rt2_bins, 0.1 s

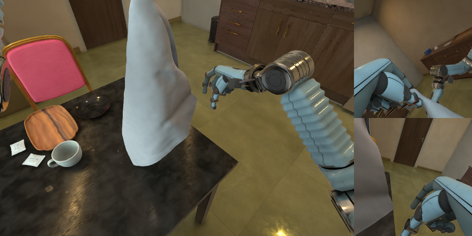R 568 -75 1014, -9 29 -95, 95 30 0, 30, tips 16 52 128, 16 126 127, 7 69 82, -9 63 72, -20 61 63. L 506 101 1307, 1 -26 -96, -4 96 -26, 0, tips 20 -81 126, 18 -93 127, 6 -63 73, -10 -65 58, -22 -63 51. Head 3 46. Camera 119 4 1378, 69 4 -72, 5 -100 0

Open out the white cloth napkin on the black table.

0 128 128 128 128 128 128 186 128 128 128 128 128 128 128 128 128 128 128 128 128 128 128 128 128 128 128 128 128 255 128 128 128 128 128 128 128 128 128 128 128 128 128 128 128 128 128
